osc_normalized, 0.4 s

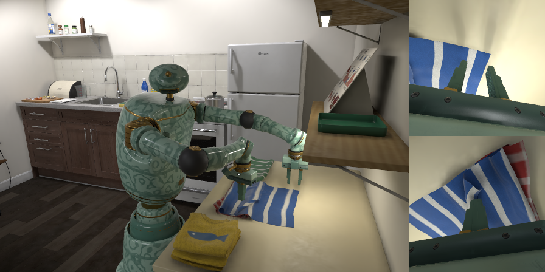R 478 -106 824, 0 0 -100, -94 33 0, 0. L 665 139 812, 0 1 -100, 100 -1 0, 36. Base. Camera 728 -1173 1392, -34 90 -27, 94 35 -2

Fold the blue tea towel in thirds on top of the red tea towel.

[-0.195, 0.011, -0.116, 0.000, -0.002, -0.194, 1.00, 0.032, 0.022, -0.013, 0.000, 0.000, 0.000, 0.35, 0.000, 0.000, 0.000]
